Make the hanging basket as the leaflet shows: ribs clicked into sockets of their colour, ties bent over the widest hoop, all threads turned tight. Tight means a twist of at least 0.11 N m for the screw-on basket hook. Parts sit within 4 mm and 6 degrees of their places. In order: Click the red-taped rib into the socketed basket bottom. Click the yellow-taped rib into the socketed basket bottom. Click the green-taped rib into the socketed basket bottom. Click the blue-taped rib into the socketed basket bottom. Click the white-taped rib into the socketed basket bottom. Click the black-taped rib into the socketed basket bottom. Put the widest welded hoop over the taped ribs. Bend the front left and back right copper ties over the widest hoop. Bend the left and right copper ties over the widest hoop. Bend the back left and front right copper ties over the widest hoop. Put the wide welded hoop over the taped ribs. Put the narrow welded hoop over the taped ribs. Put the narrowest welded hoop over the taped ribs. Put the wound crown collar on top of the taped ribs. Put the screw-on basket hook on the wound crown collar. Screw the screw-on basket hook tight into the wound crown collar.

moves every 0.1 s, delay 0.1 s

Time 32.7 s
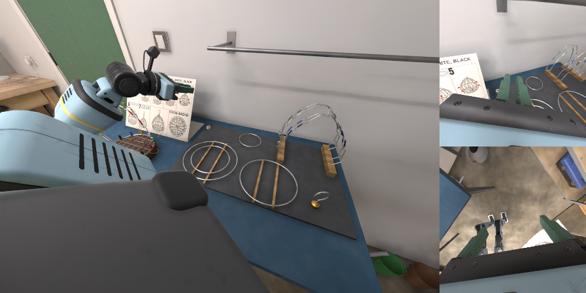C540 R604548196500600500557500418110e595528128 L479546393570534563561517423013e385565319 E554540

L551497520503515501500
L551498519503515501500
L552499515503514501500
L553501510503513501500
L554503505503512501500
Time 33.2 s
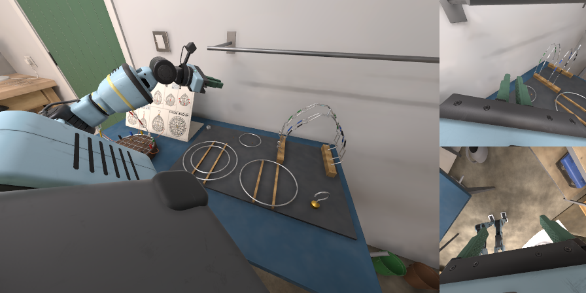C540 R604548196500600500557500418110e595528127 L507546403584533543537523410013e399551338 E554540

L554506501503511501500
L553509496502510501500
L553510493502509501500
L553511492502508501500e540485517
L553511491502508500500
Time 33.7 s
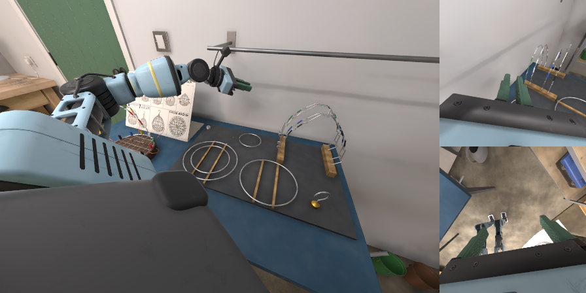C540 R604548196500600500557500418110e595528128 L535550402590534527517528406013e418537350 E554540

L553511491501508500500
L552510491501508501500
L552511490502509501500
L552511490502509501500
L551511491502508501500
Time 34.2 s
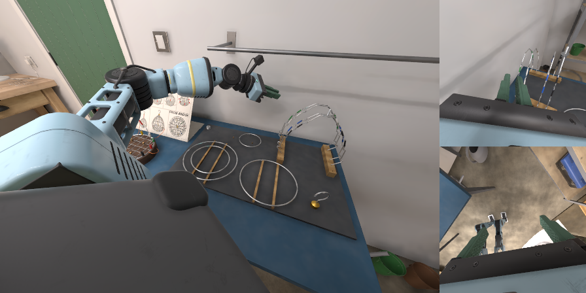C540 R604548196500600500557500418110e595529128 L564556397593535513502531405013e443534357 E554540

L545509492501507500500
L536508494501505500500
L522505496501503500500
L509502498
hold
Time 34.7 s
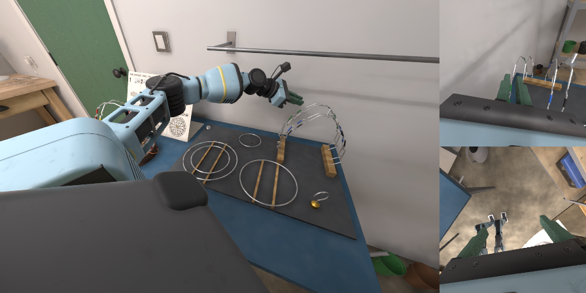C540 R604549196500600500557500418110e595529127 L585561393593536503491533406013e464539356 E554540

L500499501500500500500
hold
hold
hold
hold
